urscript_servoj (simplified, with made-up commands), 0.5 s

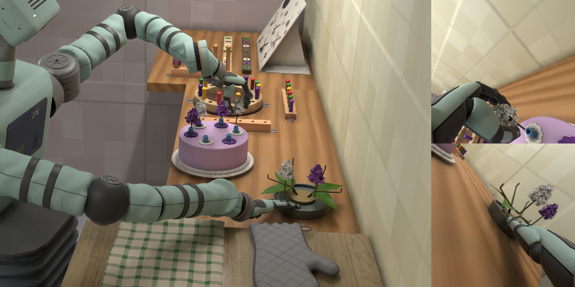R joints 89 15 -84 54 -130 23 -151, 651 139 -19, 25 25 -93, 65 67 35, 25, tips 47 87 62, 23 121 81, 4 129 86. L joints 93 100 -79 119 88 -102 127, 505 444 161, 14 13 -98, -63 -76 -19, 32, tips 13 -15 104, 20 -59 106, 6 -59 105. Torso joints 203. Base. Camera 837 -1318 857, -20 89 -41, 97 23 4
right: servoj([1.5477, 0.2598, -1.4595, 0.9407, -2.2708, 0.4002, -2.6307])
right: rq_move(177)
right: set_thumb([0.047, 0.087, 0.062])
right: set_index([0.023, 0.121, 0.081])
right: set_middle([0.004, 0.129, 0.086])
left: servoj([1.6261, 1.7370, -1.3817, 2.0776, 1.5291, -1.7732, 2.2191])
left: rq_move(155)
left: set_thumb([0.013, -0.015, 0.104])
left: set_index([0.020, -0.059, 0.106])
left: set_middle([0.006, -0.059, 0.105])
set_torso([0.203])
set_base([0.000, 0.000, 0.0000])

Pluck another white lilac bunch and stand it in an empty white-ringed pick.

right: servoj([1.5508, 0.2569, -1.4675, 0.9356, -2.2517, 0.4055, -2.6426])
right: rq_move(185)
right: set_index([0.023, 0.118, 0.083])
right: set_middle([0.004, 0.125, 0.090])
left: servoj([1.5880, 1.7443, -1.3941, 2.1066, 1.4557, -1.7298, 2.2693])
left: rq_move(202)
left: set_thumb([0.012, -0.023, 0.103])
left: set_index([0.020, -0.054, 0.105])
left: set_middle([0.005, -0.054, 0.104])
set_base([0.000, 0.000, -0.0002])
